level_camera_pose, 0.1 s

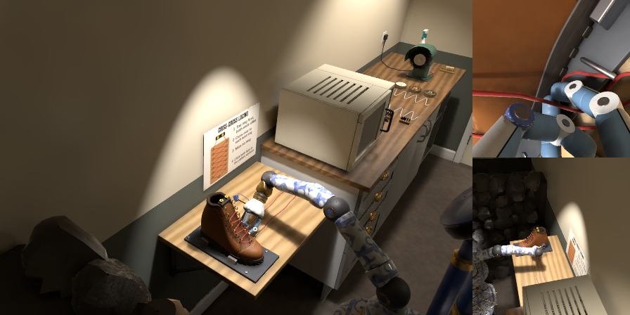R 80 1195 1274, -44 67 -60, 41 74 54, 14, tips 0 28 99, 7 4 147, -7 4 147. Base. Camera 2038, 3 54 84, 100 -5 0
R520799568456567440541574554014t500500500i500500500m500500500 B500500500

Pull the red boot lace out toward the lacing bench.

R521798569456567440541574554013i499500500m500501500
